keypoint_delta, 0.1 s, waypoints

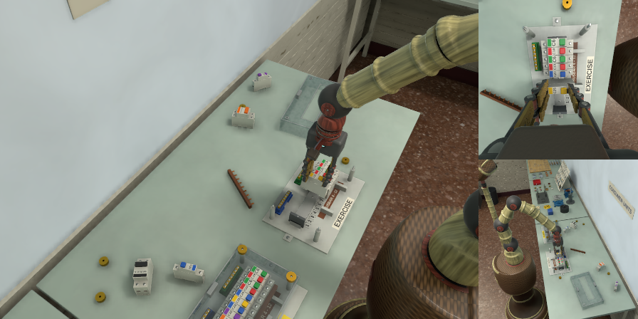R 226 861 716, -1 100 1, 85 1 -52, 43. Base. Camera 975, 0 74 67, 100 0 0

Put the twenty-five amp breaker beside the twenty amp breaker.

R503512507508500494491500505 B500500500
